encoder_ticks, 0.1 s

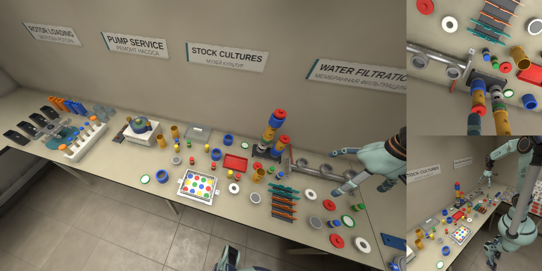R joints 12 5 112 1 58 -103, 398 -86 332, 0 0 -100, 0 100 0, 142, tips 0 -82 147, 71 41 147, -71 41 147. Torso joints 307. Base. Head 25 52. Camera 39 241 773, 56 26 -78, 42 -91 0
2188,2109,3318,2062,2704,877,142,0,-82,147,71,41,147,-71,41,147,307,0,0,2048,2333,2635

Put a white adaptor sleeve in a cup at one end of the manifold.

2190,2104,3322,2064,2703,874,142,0,-82,147,71,41,147,-71,41,147,307,32,2,2100,2333,2635
